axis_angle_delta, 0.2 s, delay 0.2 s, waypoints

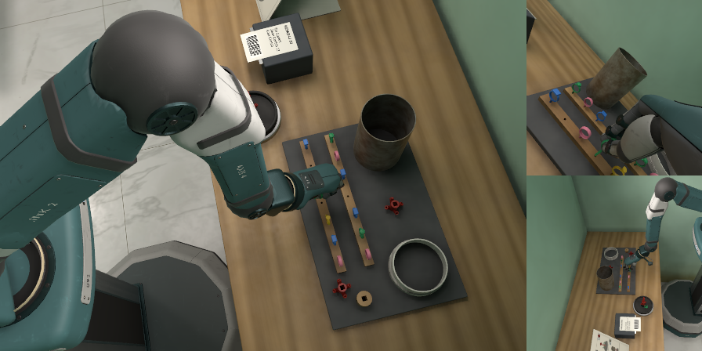R 523 94 72, 10 2 -100, 98 16 10, 0, tips 15 41 124, 24 50 126, 6 53 125. Base. Camera 418 -187 945, 1 36 -93, 97 -22 -8

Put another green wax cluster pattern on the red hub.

position: -1.5 7.5 1.9; rotation: -0.09 0.84 0.54 13.0; gripper: 0.0; thumb: 0.1 0.6 -0.2; index: -0.1 -0.3 -0.1; middle: 0.0 -0.3 -0.1
base: 0.0 0.0 0.0
